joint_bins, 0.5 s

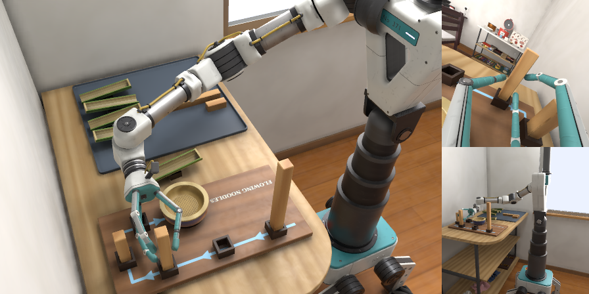R joints 56 20 -53 58 129 -60 4, 691 102 875, 5 98 -17, 100 -5 0, 48, tips 0 -31 199, 26 15 199, -26 16 199. Torso joints 339. Base. Camera 774 626 1726, -28 -64 -71, -92 40 0

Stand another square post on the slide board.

126 150 130 152 129 127 138 69 128 128 128 128 128 128 128 128 128 128 128 128 128
